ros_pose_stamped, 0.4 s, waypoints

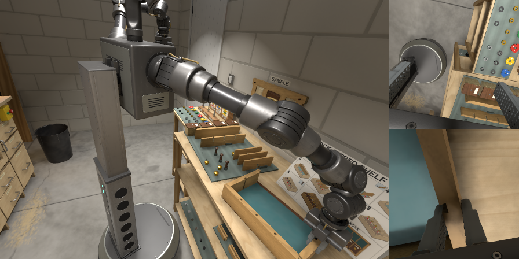R 283 -809 930, 0 0 -100, -13 -99 0, 21. L 423 402 1372, 0 0 -100, 94 -33 0, 110. Base. Camera -287 -786 1519, 59 66 -47, 77 -64 8
right_pose: {position: {x: 0.2833, y: -0.8088, z: 0.9300}, orientation: {x: 0.998, y: -0.067, z: 0.001, w: 0.001}}
right_gripper: {position: 0.0206}
left_pose: {position: {x: 0.4226, y: 0.4020, z: 1.3722}, orientation: {x: -0.816, y: -0.578, z: 0.001, w: 0.001}}
left_gripper: {position: 0.1100}
base: {forward: 0.0000, left: 0.0000, turn_left: 0.000}

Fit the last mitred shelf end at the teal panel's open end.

right_pose: {position: {x: 0.2836, y: -0.8084, z: 0.9281}, orientation: {x: 0.998, y: -0.067, z: 0.001, w: 0.002}}
right_gripper: {position: 0.0000}
left_pose: {position: {x: 0.4225, y: 0.4026, z: 1.3720}, orientation: {x: -0.816, y: -0.578, z: 0.001, w: 0.001}}
